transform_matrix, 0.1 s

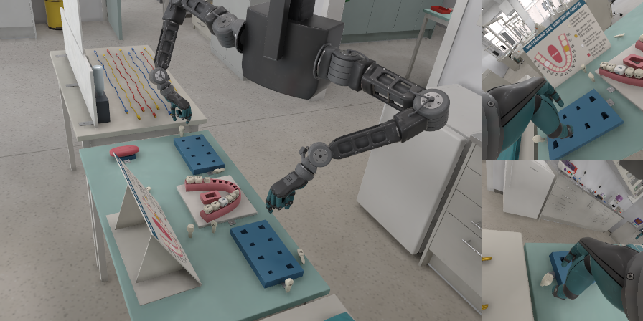R 91 -435 95, 0 0 -100, -30 95 0, 28, tips 15 17 124, 15 77 125, 6 43 74, -10 40 66. L 413 272 172, 0 1 -100, -87 49 0, 28, tips 15 -17 124, 15 -77 125, 6 -43 74, -10 -40 66. Base. Camera 1443 750 1082, -71 -44 -55, -58 81 9
right matrix: -0.953 -0.303 0.002 0.091 -0.303 0.953 0.002 -0.435 -0.002 0.001 -1.000 0.095; gripper: 0.028; thumb: 0.015 0.017 0.124; index: 0.015 0.077 0.125; middle: 0.006 0.043 0.074; ring: -0.010 0.040 0.066
left matrix: -0.489 -0.872 0.004 0.413 -0.872 0.489 0.006 0.272 -0.007 -0.001 -1.000 0.172; gripper: 0.028; thumb: 0.015 -0.017 0.124; index: 0.015 -0.077 0.125; middle: 0.006 -0.043 0.074; ring: -0.010 -0.040 0.066
base: 0.000 0.000 0.000

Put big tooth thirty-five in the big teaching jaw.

right matrix: -0.946 -0.324 0.001 0.086 -0.324 0.946 0.002 -0.435 -0.002 0.001 -1.000 0.082; gripper: 0.023; thumb: 0.015 0.021 0.124; index: 0.015 0.073 0.125
left matrix: -0.489 -0.872 0.004 0.414 -0.872 0.489 0.006 0.273 -0.007 -0.001 -1.000 0.172
